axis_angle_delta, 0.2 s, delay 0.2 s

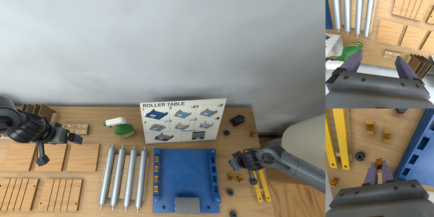R 258 -373 70, 1 0 -100, -43 90 0, 17. L 330 390 312, 0 0 -100, 0 100 0, 94. Base. Head 0 69. Camera 216 0 964, 36 0 -93, 0 -100 0

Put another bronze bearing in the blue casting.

right position: -7.7 5.5 2.1; rotation: 0.02 0.00 -1.00 16.0; gripper: 0.8
left position: 0.0 0.0 0.0
base: 0.0 0.0 0.0
